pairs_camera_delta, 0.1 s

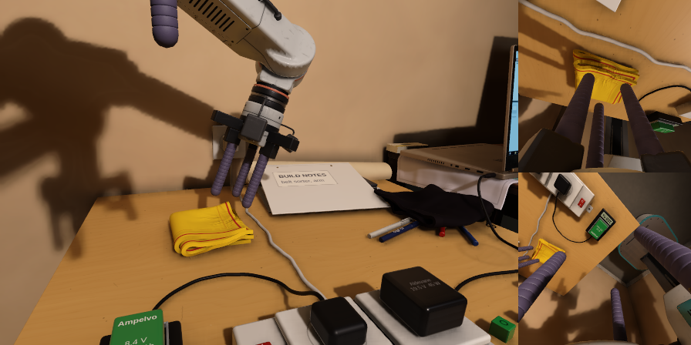R -107 -84 150, -2 96 27, 31 26 -92, 116. L -44 37 511, -35 93 12, 75 35 -55, 48. Camera 242, 2 -96 -27

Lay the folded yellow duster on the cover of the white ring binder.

R: position x=-1 y=+0 z=-1 rotation rx=+0.1 ry=+0.0 rz=-0.1 | L: position x=+3 y=-19 z=-6 rotation rx=+2.2 ry=+4.8 rz=-5.9 grip=+7
